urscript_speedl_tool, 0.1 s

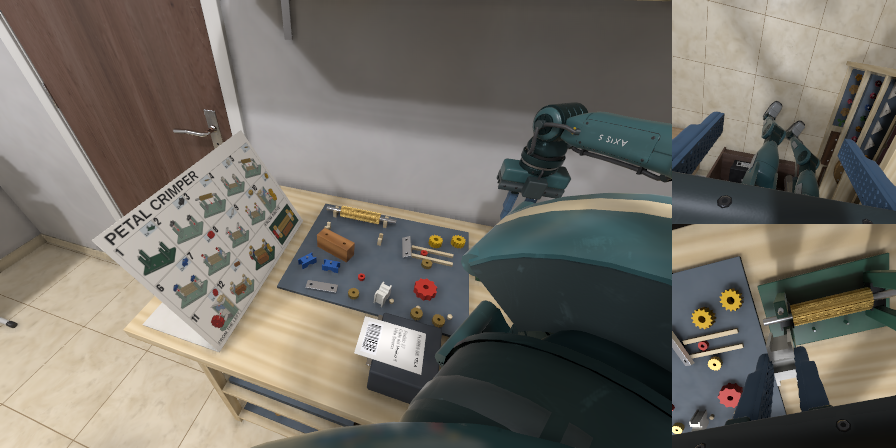R 384 418 507, -1 100 0, 95 1 -31, 21. L -466 287 -59, 0 100 0, 32 0 95, 110. Base. Head -42 41. Camera 586, 0 66 75, 100 0 0

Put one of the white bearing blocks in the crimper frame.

speedl(in_tool([0.005, 0.013, 0.004, 0.08, 0.03, -0.03]), a=5) # right
rq_move(255) # right
speedl(in_tool([0.000, 0.000, 0.000, 0.00, 0.00, 0.00]), a=5) # left
rq_move(0) # left
set_base([0.000, 0.000, 0.00])
set_head([0.00, 0.00])
